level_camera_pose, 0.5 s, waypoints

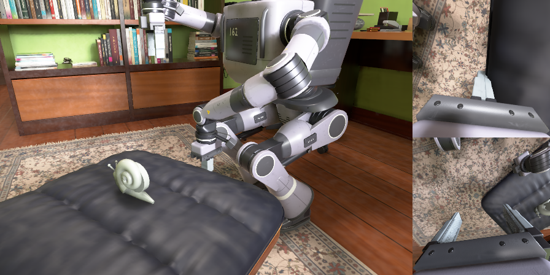R -170 78 990, 0 100 0, 41 0 -91, 94. L 3 449 820, 2 100 2, -68 3 -73, 0. Camera 806, 0 36 93, 100 0 0
R457520498500600500541500409094 L501612455502600502432503427000

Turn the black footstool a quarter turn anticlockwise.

R457520497 L497611451500600500431500427000
